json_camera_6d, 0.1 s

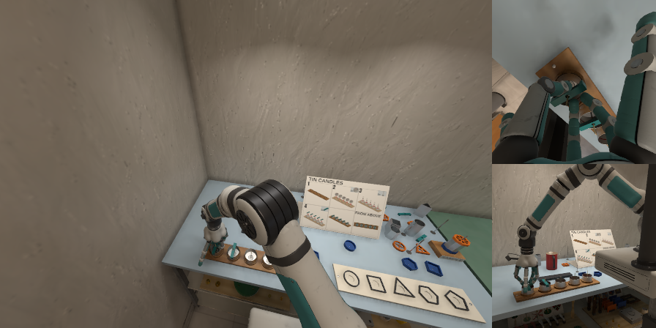R -146 395 820, -3 81 59, 98 14 -14, 22, tips 0 -19 147, 112 -36 130, 11 15 147, -11 15 147, -111 -36 130. Base. Camera 1709, 0 -81 -59
{"arm": {"position": [-0.146, 0.395, 0.820], "rotation": [0.194, -0.572, 0.797, 0.981, 0.137, -0.140], "gripper": 0.022, "thumb": [0.000, -0.019, 0.147], "index": [0.112, -0.036, 0.130], "middle": [0.011, 0.015, 0.147], "ring": [-0.011, 0.015, 0.147], "little": [-0.111, -0.036, 0.130]}, "base": [0.000, 0.000, 0.000]}

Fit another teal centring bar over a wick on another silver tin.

{"arm": {"position": [-0.146, 0.379, 0.808], "rotation": [0.194, -0.572, 0.797, 0.981, 0.137, -0.140], "gripper": 0.022, "thumb": [0.000, -0.019, 0.147], "index": [0.112, -0.036, 0.130], "middle": [0.011, 0.016, 0.147], "ring": [-0.011, 0.015, 0.147], "little": [-0.112, -0.036, 0.129]}, "base": [0.000, 0.000, 0.000]}
